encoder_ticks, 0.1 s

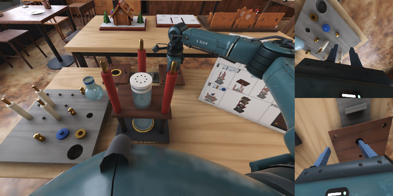R joints 85 34 -88 70 -93 87 -42, 571 -224 782, 0 1 -100, 98 -21 0, 88. L joints 110 83 -89 123 103 -106 61, 330 360 926, 1 1 -100, -33 94 0, 36. Torso joints 251. Base. Head -11 49. Camera 106 -15 1176, 64 -12 -76, -19 -98 0
3015,2437,1044,2847,990,3040,1569,88,3301,2997,1036,3449,3222,839,2740,36,251,0,0,2048,1924,2608

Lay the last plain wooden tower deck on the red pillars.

3010,2438,1043,2847,988,3036,1567,88,3301,2997,1036,3449,3223,839,2740,36,251,0,0,2048,1924,2607
